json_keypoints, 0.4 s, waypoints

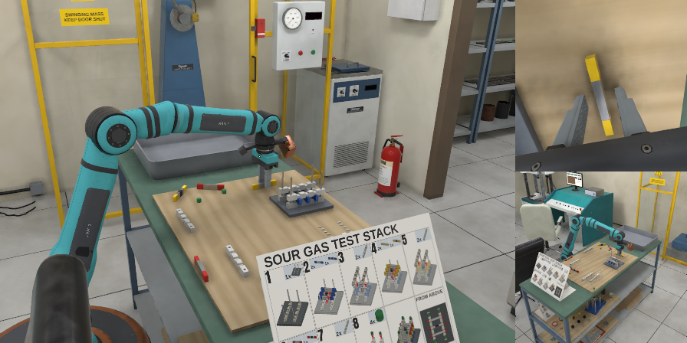R 449 652 34, 0 0 -100, -81 59 0, 34. Base. Camera 1065 -829 758, -37 84 -39, 92 40 1
{"arm": {"points": [449.2, 652.7, 154.2, 471.0, 636.3, 34.2, 427.3, 668.4, 34.1]}, "base": [0.0, 0.0, 0.000]}

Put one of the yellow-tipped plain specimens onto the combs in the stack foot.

{"arm": {"points": [449.1, 652.6, 154.6, 457.2, 646.2, 34.6, 440.8, 658.3, 34.6]}, "base": [0.2, -0.1, 0.000]}
